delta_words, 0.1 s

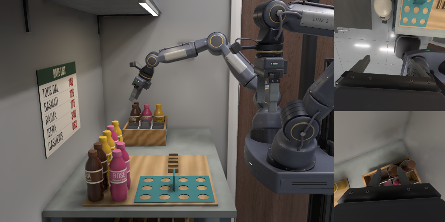R -174 298 1599, -47 87 16, 33 0 94, 45. L 258 174 825, 0 100 0, 5 0 100, 110. Base. Camera 510, 0 23 97, 100 2 0

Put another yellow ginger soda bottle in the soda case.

R left 8 up 7 near 51 ccw 4 tipleft 1 L right 0 tipaway 0 B500500500
